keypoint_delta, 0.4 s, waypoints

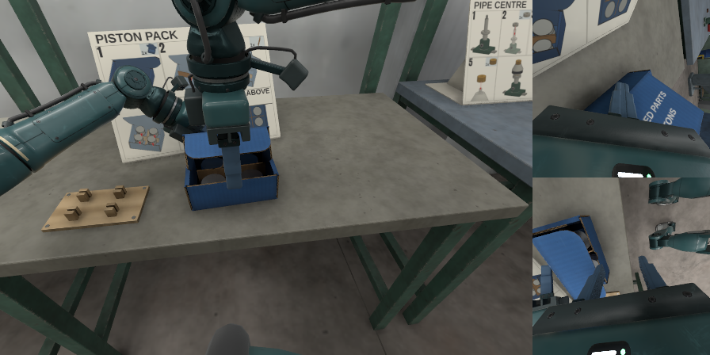R -51 222 289, 0 100 0, 19 0 -98, 58. L -99 304 489, 72 66 19, 66 -58 -49, 0. Base. Head -7 40. Camera 1193, 0 65 76, 100 0 0

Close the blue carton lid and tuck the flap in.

R494472529501500500501500500 L500500500503497497497503501 B500500500 E501500
